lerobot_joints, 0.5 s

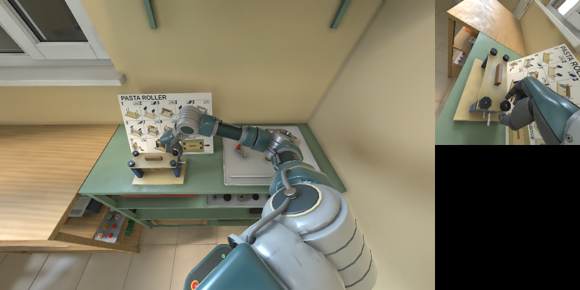R joints 39 50 -41 115 53 -74 17, 518 -144 121, -1 -3 -100, 87 50 -3, 20, tips 15 23 124, 15 71 126, 6 43 74, -10 41 65, -21 39 59. Torso joints 722. Base. Head -39 50. Camera 113 -52 619, 50 -40 -77, -63 -78 0
{"j1.pos": 38.9, "j2.pos": 49.9, "j3.pos": -40.7, "j4.pos": 115.5, "j5.pos": 52.6, "j6.pos": -73.5, "j7.pos": 17.3, "grip.pos": 20, "thumb_x.pos": 15.0, "thumb_y.pos": 22.6, "thumb_z.pos": 124.0, "index_x.pos": 15.4, "index_y.pos": 71.2, "index_z.pos": 125.6, "middle_x.pos": 6.5, "middle_y.pos": 43.3, "middle_z.pos": 73.7, "ring_x.pos": -9.6, "ring_y.pos": 40.6, "ring_z.pos": 65.1, "little_x.pos": -21.5, "little_y.pos": 39.3, "little_z.pos": 59.2, "t1.pos": 722.2, "forward.pos": 0.0, "left.pos": 0.0, "turn_left.pos": 0.0, "pan.pos": -39.0, "tilt.pos": 50.1}

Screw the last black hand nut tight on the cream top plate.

{"j1.pos": 48.8, "j2.pos": 45.9, "j3.pos": -44.1, "j4.pos": 94.3, "j5.pos": 90.5, "j6.pos": -81.9, "j7.pos": -51.0, "grip.pos": 20, "thumb_x.pos": 15.2, "thumb_y.pos": 22.5, "thumb_z.pos": 123.9, "index_x.pos": 15.3, "index_y.pos": 70.8, "index_z.pos": 125.6, "middle_x.pos": 6.4, "middle_y.pos": 43.4, "middle_z.pos": 73.9, "ring_x.pos": -9.6, "ring_y.pos": 40.7, "ring_z.pos": 65.7, "little_x.pos": -21.3, "little_y.pos": 39.3, "little_z.pos": 59.3, "t1.pos": 722.1, "forward.pos": 0.1, "left.pos": -0.1, "turn_left.pos": 0.0, "pan.pos": -38.9, "tilt.pos": 50.1}
